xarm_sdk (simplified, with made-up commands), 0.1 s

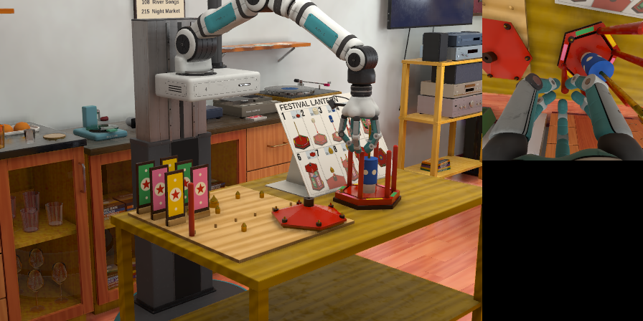R 750 55 183, 2 0 -100, 73 68 2, 30, tips 0 -21 146, 20 -7 146, 14 19 146, -14 20 146, -19 -6 146. Base. Camera 1925 -1450 605, -73 65 -24, 67 75 0
arm.set_servo_cartesian([750.4, 54.8, 183.3, 179.0, 0.6, 132.9])
arm.set_gripper_position(162)
arm.move_thumb(0.0, -20.7, 146.2)
arm.move_index(19.9, -6.5, 145.9)
arm.move_middle(14.4, 19.3, 146.1)
arm.move_ring(-14.3, 19.8, 146.0)
arm.move_little(-19.4, -6.2, 145.9)
base.move(0.0, 0.0, 0.0)

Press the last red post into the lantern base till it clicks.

arm.set_servo_cartesian([745.7, 34.5, 209.2, 179.0, 0.6, 130.4])
arm.set_gripper_position(248)
arm.move_thumb(0.0, -29.4, 146.5)
arm.move_index(28.0, -9.1, 146.7)
arm.move_middle(18.4, 25.3, 147.1)
arm.move_ring(-18.9, 26.6, 146.5)
arm.move_little(-27.9, -8.9, 146.4)
base.move(-0.1, -0.2, 0.0)
